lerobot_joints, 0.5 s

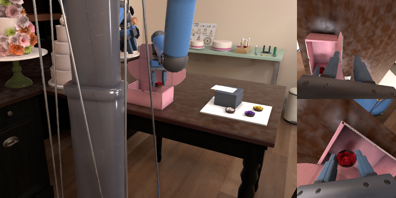R joints -22 9 93 0 -102 -8, 464 -60 912, 0 0 -100, -50 87 -1, 46. L joints -7 23 98 10 -108 -95, 585 112 1051, 19 -20 -96, 94 -26 24, 36. Torso joints 793. Base. Camera -796 -325 1313, 91 23 -35, 25 -97 1
{"right_j1.pos": -22.2, "right_j2.pos": 9.4, "right_j3.pos": 92.9, "right_j4.pos": -0.3, "right_j5.pos": -102.1, "right_j6.pos": -7.6, "right_grip.pos": 49, "left_j1.pos": -7.4, "left_j2.pos": 22.6, "left_j3.pos": 98.0, "left_j4.pos": 10.3, "left_j5.pos": -107.8, "left_j6.pos": -94.9, "left_grip.pos": 38, "t1.pos": 792.5, "forward.pos": 0.0, "left.pos": 0.0, "turn_left.pos": 0.0}

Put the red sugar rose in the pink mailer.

{"right_j1.pos": -32.1, "right_j2.pos": 22.0, "right_j3.pos": 74.8, "right_j4.pos": 0.2, "right_j5.pos": -96.8, "right_j6.pos": -12.9, "right_grip.pos": 48, "left_j1.pos": -7.5, "left_j2.pos": 22.6, "left_j3.pos": 98.1, "left_j4.pos": 10.3, "left_j5.pos": -107.8, "left_j6.pos": -94.8, "left_grip.pos": 38, "t1.pos": 792.5, "forward.pos": -0.1, "left.pos": 0.0, "turn_left.pos": 0.0}
